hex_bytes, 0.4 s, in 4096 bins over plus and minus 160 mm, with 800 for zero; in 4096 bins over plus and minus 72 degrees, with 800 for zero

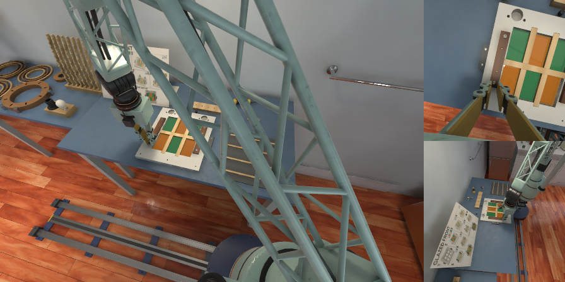R -296 670 467, 0 100 1, 99 0 -15, 16. Base. Camera 1582, 0 82 57, 100 0 0

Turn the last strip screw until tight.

8D8787802800800800E997FC8017FF
